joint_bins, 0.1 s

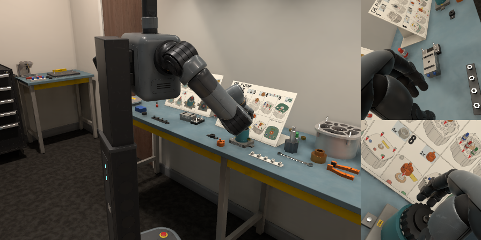R joints 31 34 -59 106 13 -68 57, 541 -20 923, 0 1 -100, 97 26 0, 72, tips 17 3 124, 28 90 125, 6 92 124, -13 41 62. L joints -38 60 47 99 105 -86 -66, 295 595 1038, 0 0 -100, -70 71 1, 32, tips 16 -23 124, 26 -70 125, 6 -71 125, -13 -40 66. Torso joints 766. Base. Camera -370 -1119 1443, 42 84 -34, 90 -44 1

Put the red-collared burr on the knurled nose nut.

129 128 129 130 129 126 128 188 128 128 128 128 127 128 128 127 128 128 128 128 128 129 129 127 128 128 129 85 128 128 128 128 128 128 128 128 128 128 128 128 128 128 128 128
